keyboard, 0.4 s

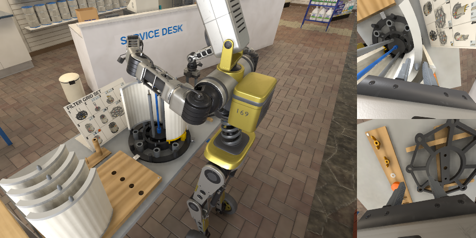R 92 765 1335, 0 100 0, 81 0 -59, 60. L -225 555 1029, 0 100 0, -36 0 93, 31. Base. Camera 887, 0 63 77, 100 0 0

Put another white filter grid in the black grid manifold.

L> a47 r25 s44 q4
